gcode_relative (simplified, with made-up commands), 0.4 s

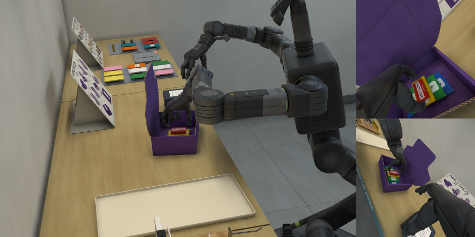R 482 -292 983, 12 13 -98, 66 73 18, 96, tips 15 -12 123, 23 104 125, 6 106 125, -10 40 66, -22 39 60. L 534 -22 872, 0 0 -100, -100 -5 0, 68, tips 15 -5 125, 24 -88 125, 6 -88 125, -10 -39 64, -22 -40 58. Base. Camera 258 1755 1643, 14 -91 -38, -99 -12 -8

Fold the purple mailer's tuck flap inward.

T1 G91 G1 X-0.1 Y0.0 Z0.0
T2 G91 G1 X-15.8 Y52.8 Z60.8 A0.1 B0.0 C-9.6 S68.3
T2 M100 (ring) 0.1 -1.3 1.7
T2 M100 (little) -0.2 0.3 1.3
